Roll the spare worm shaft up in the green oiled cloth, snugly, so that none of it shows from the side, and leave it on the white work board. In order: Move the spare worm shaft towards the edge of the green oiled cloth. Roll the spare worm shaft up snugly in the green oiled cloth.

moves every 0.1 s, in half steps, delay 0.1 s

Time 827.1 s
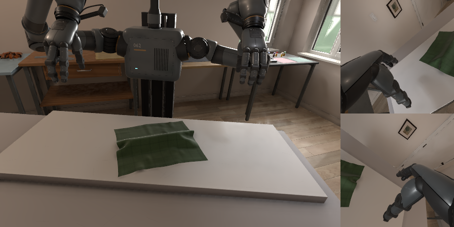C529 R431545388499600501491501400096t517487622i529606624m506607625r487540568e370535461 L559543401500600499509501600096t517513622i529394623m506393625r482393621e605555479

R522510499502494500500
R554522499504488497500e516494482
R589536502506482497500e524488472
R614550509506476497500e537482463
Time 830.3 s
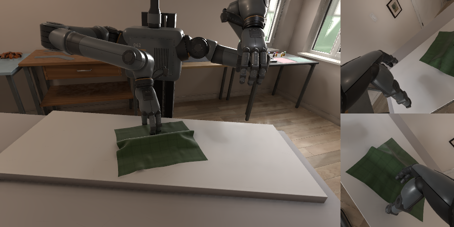C529 R487597405494598518531519407075t517500624i528593624m506592624r487540566e397529441 L559543401500600499509501600096t517513622i529394623m506393625r482393621e605555479

R489502526i500500501m500504501
R484502543
R479504555
R476504562504498501500i500499500m500498501
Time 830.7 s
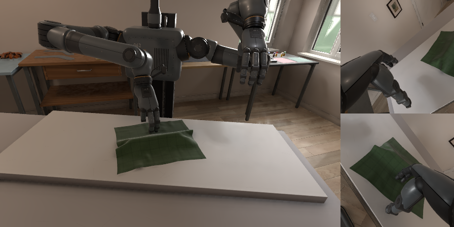C529 R485596411494598518532519407078t517500624i528594625m506597624r487540566e394528442 L560544401500600499509501600096t517513622i529394623m506393625r482393621e605555479

R476506562m500497501
R478506558m500496501
R482502545m500496501
R489494526502500502500m500496501
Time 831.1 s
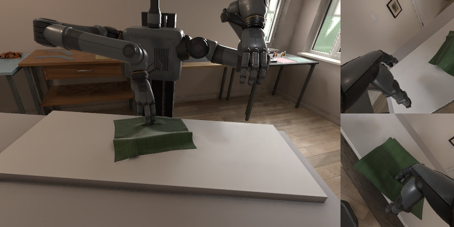C529 R480596423494598518532519407077t517500624i528593625m506596625r487540566e388527446 L559543401500600499509501600096t517513622i529394623m506393625r482393621e605555479

R501482494500500500500m500497501
R515470460495500497500m500499500
R526468428489500495500m500500499
R534472407487500496500m500501499
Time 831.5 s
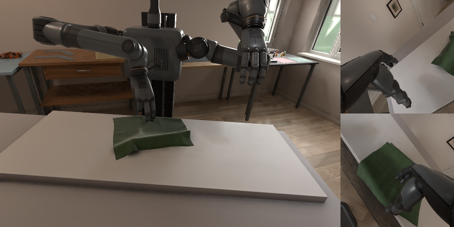C529 R482592419495599516533517407075t517500624i528593625m506592625r487540566e388525446 L559543401500600499509501600096t517513622i529394623m506393625r482393621e605555479

R536482396485500496500
R536490394483500494500t500503500i500498500m500497500
R535498398483500494500t500509500i499493500m500491500
R531504405483500494500t500512500i499489500m500489500
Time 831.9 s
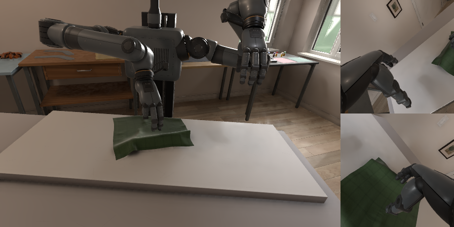C529 R490589396498600505533506406073t517502624i528592625m506591625r487540566e396526442 L559543401500600499509501600096t517513622i529394623m506393625r482393621e605555479

R524506426485500494500t500505500i500499500m500498500
R518504451489500495500t501516499i500493500m500493499r500500498
R509502477494500497500t500502500i500497500m500497500r500500501
Rt500510499i500494499m500493499r500500499
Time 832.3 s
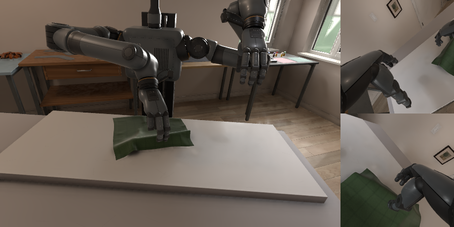C529 R495590382501600497533497406050t518516623i527583625m506582624r487540566e403529438 L559543401500600499509501600096t517513622i529394623m506393625r482393621e605555479

Rt499495500i500499499m500500501r500500501
R498500500m500501500
Ri500501500
Rt500498500m500501500
